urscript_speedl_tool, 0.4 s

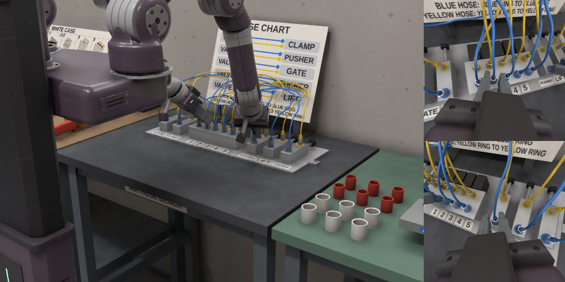R 113 546 1553, 13 73 68, 98 0 -19, 20. L -30 539 1675, 60 72 34, 49 0 -87, 20. Base. Camera 621, -1 34 94, 100 2 0

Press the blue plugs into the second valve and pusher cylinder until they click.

speedl(in_tool([0.029, 0.000, -0.008, 0.00, 0.00, 0.00]), a=5) # right
rq_move(199) # right
speedl(in_tool([0.027, -0.001, -0.009, 0.00, -0.02, 0.00]), a=5) # left
rq_move(199) # left
set_base([0.000, 0.000, 0.000])
